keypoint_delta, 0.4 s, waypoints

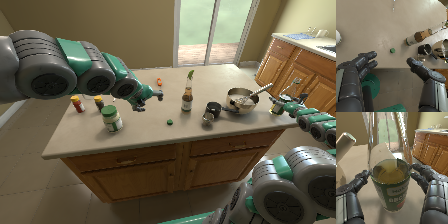R 648 488 644, 14 23 96, 99 1 -14, 93, tips 0 -58 146, 12 52 146, -12 51 147. L -71 369 463, 24 79 56, 91 -38 15, 65, tips 0 42 145, 12 -41 147, -12 -40 147. Camera 584, 0 67 74, 100 0 0

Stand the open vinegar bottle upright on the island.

R491473429481499502517500498t500494500i500510500m500512500 L500500501504499501496503498t500500500i500499500m500500500
